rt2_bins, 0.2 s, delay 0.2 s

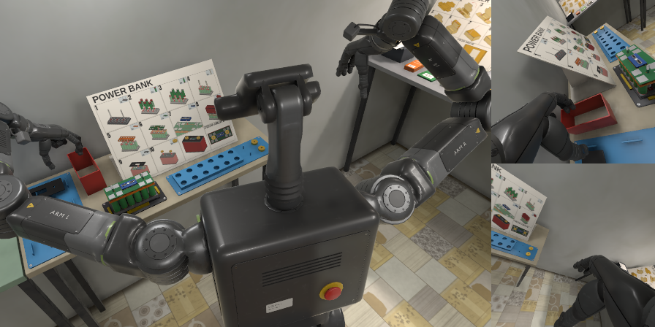R 360 -298 340, 0 0 -100, 100 0 0, 96, tips 15 -12 123, 21 106 124, 4 106 125, -13 107 122, -28 104 102. L 554 498 115, 0 1 -100, -58 81 1, 70, tips 15 -5 124, 23 -90 125, 6 -91 125, -10 -40 66, -21 -39 60. Base. Camera -308 160 761, 71 -18 -67, -27 -96 -2

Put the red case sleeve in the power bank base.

0 128 128 128 128 128 128 0 128 128 128 128 128 128 128 128 128 128 128 128 128 128 128 132 120 122 129 129 121 64 128 128 128 128 128 128 128 128 128 128 128 128 128 128 128 128 128 128
